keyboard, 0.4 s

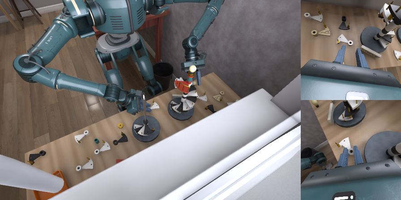R -17 653 402, 71 70 9, 12 1 -99, 18. L 231 613 524, 17 70 -69, -97 0 -24, 32. Base. Camera 677, -1 82 57, 100 1 0

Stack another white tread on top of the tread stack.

R> r51 s2 e3 x18
